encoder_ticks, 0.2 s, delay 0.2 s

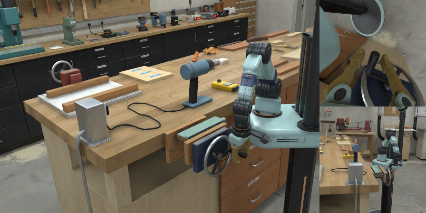R joints -59 32 115 -7 49 109, 191 179 815, -5 -27 -96, 69 69 -23, 42. Torso joints 653. Camera 368 1187 1425, 10 -92 -37, -99 -8 -7
1372,2411,3351,1963,2601,3286,42,653

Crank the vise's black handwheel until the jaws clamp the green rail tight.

1371,2411,3350,1963,2603,3287,2,653
